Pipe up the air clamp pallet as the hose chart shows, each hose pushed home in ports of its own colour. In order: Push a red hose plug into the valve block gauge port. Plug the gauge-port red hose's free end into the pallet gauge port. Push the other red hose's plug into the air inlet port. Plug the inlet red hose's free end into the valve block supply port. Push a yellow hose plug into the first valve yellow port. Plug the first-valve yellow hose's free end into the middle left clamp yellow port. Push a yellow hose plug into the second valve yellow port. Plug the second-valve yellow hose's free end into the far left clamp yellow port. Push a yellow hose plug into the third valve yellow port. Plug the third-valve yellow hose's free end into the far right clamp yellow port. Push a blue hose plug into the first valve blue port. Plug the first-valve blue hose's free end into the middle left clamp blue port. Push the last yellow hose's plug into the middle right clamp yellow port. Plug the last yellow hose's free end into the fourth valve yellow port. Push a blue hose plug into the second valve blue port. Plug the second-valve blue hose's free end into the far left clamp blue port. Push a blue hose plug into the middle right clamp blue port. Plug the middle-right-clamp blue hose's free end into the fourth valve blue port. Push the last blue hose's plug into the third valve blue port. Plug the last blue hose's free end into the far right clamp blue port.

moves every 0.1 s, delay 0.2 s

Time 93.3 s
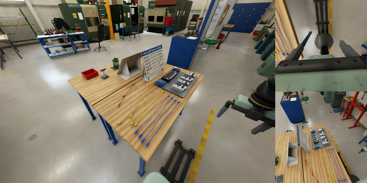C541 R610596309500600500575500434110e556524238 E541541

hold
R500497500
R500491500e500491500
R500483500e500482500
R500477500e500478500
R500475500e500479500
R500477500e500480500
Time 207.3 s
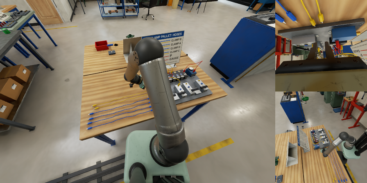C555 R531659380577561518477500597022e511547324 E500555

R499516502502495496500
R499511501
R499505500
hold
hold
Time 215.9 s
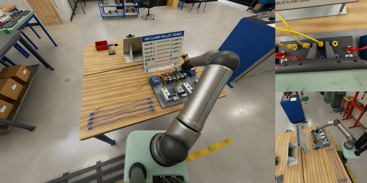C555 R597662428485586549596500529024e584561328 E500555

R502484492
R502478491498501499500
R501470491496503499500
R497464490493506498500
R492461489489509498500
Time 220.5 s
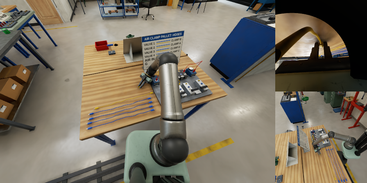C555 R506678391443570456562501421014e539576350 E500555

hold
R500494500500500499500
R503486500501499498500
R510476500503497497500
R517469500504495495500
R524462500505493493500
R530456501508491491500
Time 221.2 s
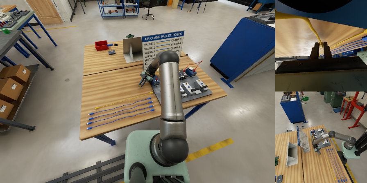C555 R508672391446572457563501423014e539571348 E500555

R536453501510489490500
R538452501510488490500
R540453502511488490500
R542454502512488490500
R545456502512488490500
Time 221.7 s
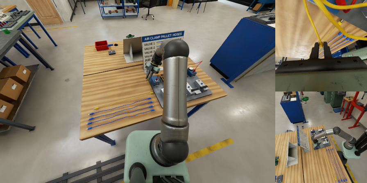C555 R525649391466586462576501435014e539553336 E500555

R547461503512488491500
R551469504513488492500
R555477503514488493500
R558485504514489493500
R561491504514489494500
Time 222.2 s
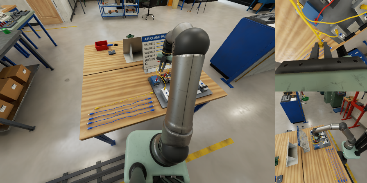C555 R553625393490598481590501456014e544537319 E500555

R562496504514488495500
R563499505515488495500
R562500505515489496500
R562499505515489496500
R562499504516488497500
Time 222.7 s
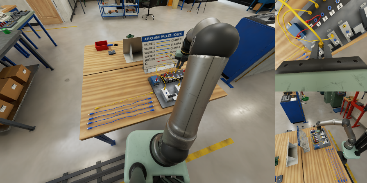C555 R584622395501600505597501475014e552534313 E500555

R561500504516488498500
R561502505516489499500
R559505505516489500500e538512497
R555512505516488500500
R549520505516488501500
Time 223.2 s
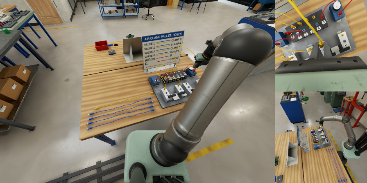C555 R618622398501594534600500497013e568536309 E500555

R541531504516489502500
R532539504515489502500
R521543504513490503500
R512543503511492503500
R506537502509494502500
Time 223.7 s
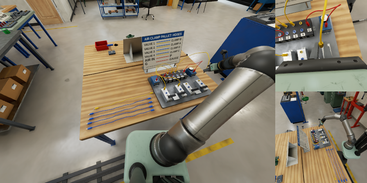C555 R643635400489581558598499520013e594549306 E500555

R501530501506496502500
R499522501503498501500
R499514501
R499507500
hold
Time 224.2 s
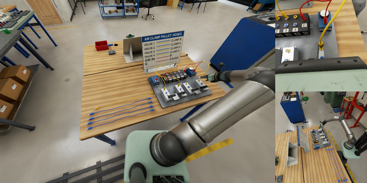C555 R647653401480572567596499529013e609563304 E500555

hold
hold
hold
R500501500
R499503500
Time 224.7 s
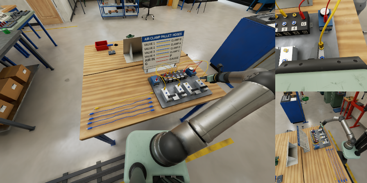C555 R647655401480572567596500529013e610564304 E500555

R499505499
R500506499
R500506500
R500506500
R500506500
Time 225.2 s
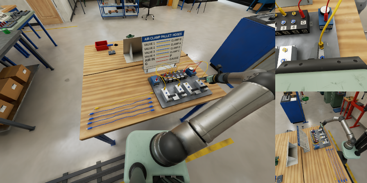C555 R647657401480572567596499530013e610565304 E500555

R500505500
R500507499
R500508499
R500509499
R500509499
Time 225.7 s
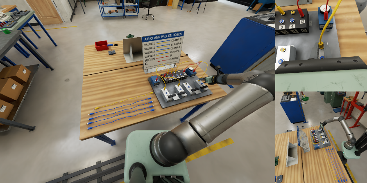C555 R647660401480571567596499529013e611566304 E500555

R500511499
R500513499
R500515499
R500515500
R500501500499500500500
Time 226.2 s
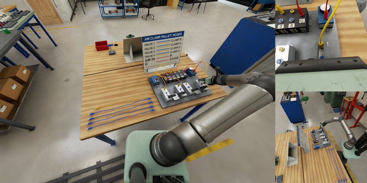C555 R647661401480570568596499529014e613568304 E500555

hold
hold
hold
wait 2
R500501499499500500511
R500501499498500500500
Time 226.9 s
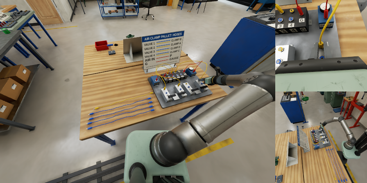C555 R647661401479571568596500529013e612568304 E500555

hold
hold
R501499499
R502494496
R502489492
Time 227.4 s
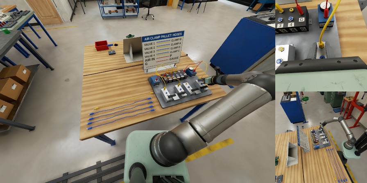C555 R647662401479572567596500529024e612567304 E500555

R502483489499499500500
R502477488498497499500
R500470488495495498500
R496464488492493497500
R489462489489490496500
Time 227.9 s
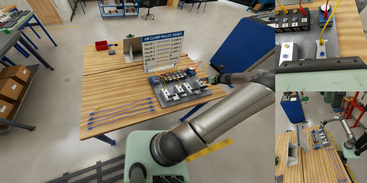C555 R648654396479573565595500531024e610562301 E500555

R482462489487487494500
R473465489486485493500
R466470488485485492500
R460479487485485491500
R455486486486485490500
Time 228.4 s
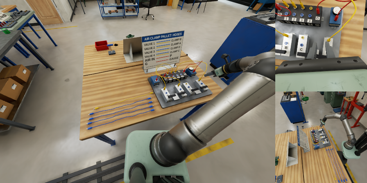C555 R638633389475588541585499552024e592547304 E500555

R452493484487484489500
R450497484487484489500
R450499484488485488500
R450501485489485487500
R450501485489485487500
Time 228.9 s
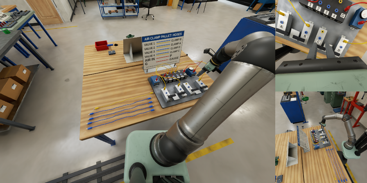C555 R616627381485598515569499572024e576536304 E500555

R451500485490485486500
R452499485491485486500
R452499486492485485500
R452500487493485485500
R453501488494485485500
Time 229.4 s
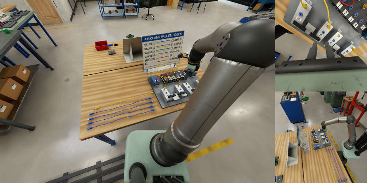C555 R589627373510599496545499589024e557528299 E500555

R455505488495485484500
R456510489496485484500
R458517490497485484500
R461523491498486484500
R464529493498486483500
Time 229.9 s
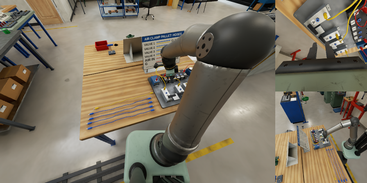C555 R563629366541591493518499598024e543525295 E500555

R467533494499485483500
R468537495501485484500
R470538495502485484500
R472537496502486485500
R474536496503488487500
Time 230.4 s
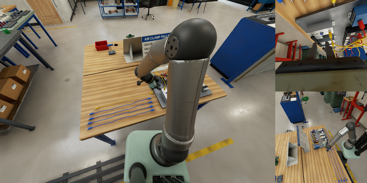C555 R544646362568573508489500599024e530531308 E500555

R479532497503490490500
R485527498502492492500
R491521499502495495500
R495515499501498498500
R498507500
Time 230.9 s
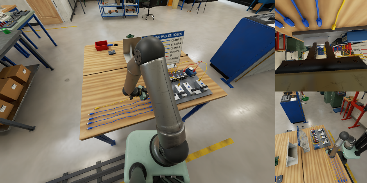C555 R531664360579555527468500595024e510547324 E500555

R500502500
hold
hold
R500507499500502500500
R500514498500504500500
R499517499
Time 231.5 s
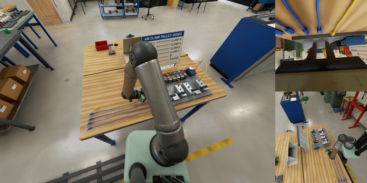C555 R530668360580553529466500594024e507551326 E500555

R500517500499501500500
R500513500499501500500
R500508500
R500504499
hold
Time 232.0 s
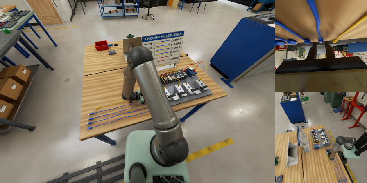C555 R530676360581553525471501596024e504558331 E500555

hold
R500500500500500500476
hold
hold
hold
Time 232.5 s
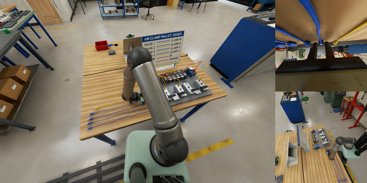C555 R530677360581553525471500596014e504559332 E500555

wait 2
R500493501500500501500
R501485501500502502500
R504479502499505504500
R507475505498507507500
R510470508498510510500
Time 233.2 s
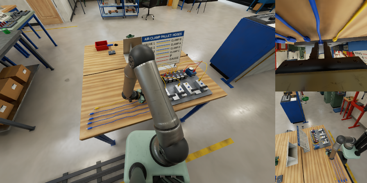C555 R530673360580555523473500596014e506556330 E500555

R513466509498513513500
R514465510498515515500
R515465511499516516500
R514465512500516516500
R514465513501517516500
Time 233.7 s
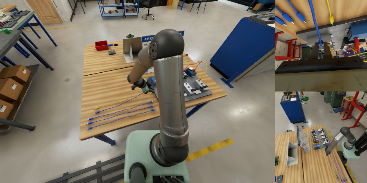C555 R536655364569573503495500600014e523540320 E500555

R514465514502517516500
R515466515503516516500
R516467516504516516500
R518469518505517516500
R521474521506517515500
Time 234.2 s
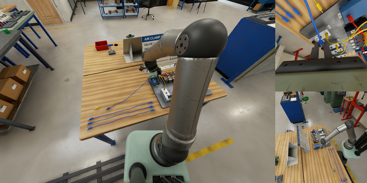C555 R544636372541590489527500596014e539531308 E500555

R523478523507516515500
R525483525508516514500
R527488527509516514500
R528496529510516513500
R528502530511517513500
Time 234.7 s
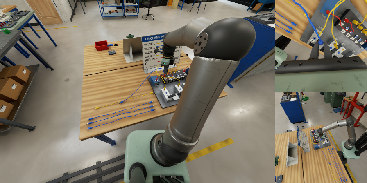C555 R557623385510599493556500583014e549530305 E500555

R528509530512517512500
R527514528512516511500
R524521526513516510500
R520527523514517510500
R516532519515516509500
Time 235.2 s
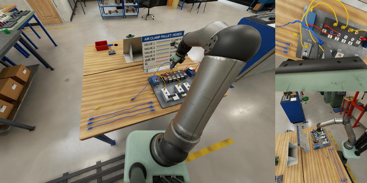C555 R572627401488598514579501562014e560534310 E500555

R512535515514516507500
R507537510513514505500
R503536506511512504500
R502532503508509503500
R501527502506505502500
